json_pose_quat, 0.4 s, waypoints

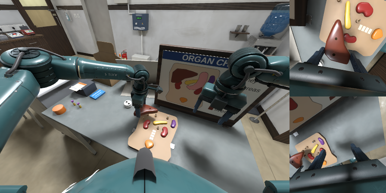R 344 -246 188, 1 0 -100, -62 -79 -1, 80. L 455 18 96, 0 0 -100, -96 28 0, 81. Base. Head 0 42. Camera 113 0 494, 74 0 -67, 0 -100 0
{"right": {"position": [0.344, -0.246, 0.188], "rotation": [0.002, -0.945, 0.326, -0.002], "gripper": 0.080}, "left": {"position": [0.455, 0.018, 0.096], "rotation": [0.000, 0.598, -0.802, -0.002], "gripper": 0.081}, "base": [0.000, 0.000, 0.000], "head": [-0.001, 0.733]}

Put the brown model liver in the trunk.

{"right": {"position": [0.344, -0.246, 0.190], "rotation": [0.000, -0.944, 0.329, -0.002]}, "left": {"position": [0.457, -0.014, 0.090], "rotation": [0.002, 0.599, -0.801, 0.000], "gripper": 0.075}}
